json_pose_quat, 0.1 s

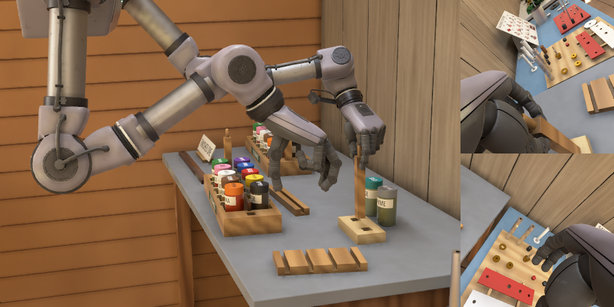R 385 -300 269, 0 0 -100, 100 0 0, 63, tips 14 8 124, 24 85 125, 5 85 126, -11 40 66, -27 38 59. L 605 105 188, 2 -3 -100, -38 93 -3, 5, tips 14 -32 124, 22 -60 125, 5 -44 64, -12 -42 56, -27 -39 52. Base. Camera 174 -1361 588, 8 97 -24, 100 -9 -3
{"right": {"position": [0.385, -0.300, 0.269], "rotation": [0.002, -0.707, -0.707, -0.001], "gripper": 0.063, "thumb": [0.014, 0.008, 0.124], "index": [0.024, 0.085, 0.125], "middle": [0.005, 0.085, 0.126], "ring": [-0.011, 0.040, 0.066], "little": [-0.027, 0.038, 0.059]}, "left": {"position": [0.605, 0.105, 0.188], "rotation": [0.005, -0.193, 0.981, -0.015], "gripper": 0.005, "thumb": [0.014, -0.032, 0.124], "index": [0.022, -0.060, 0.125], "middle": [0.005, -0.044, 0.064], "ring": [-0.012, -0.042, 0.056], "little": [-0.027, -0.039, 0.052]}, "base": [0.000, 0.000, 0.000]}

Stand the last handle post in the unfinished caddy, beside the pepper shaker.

{"right": {"thumb": [0.015, 0.008, 0.124], "ring": [-0.012, 0.040, 0.066]}, "left": {"position": [0.558, 0.122, 0.197], "rotation": [0.000, -0.189, 0.982, -0.017], "gripper": 0.000, "thumb": [0.018, -0.052, 0.117], "index": [0.020, -0.042, 0.117], "middle": [0.005, -0.044, 0.063]}}
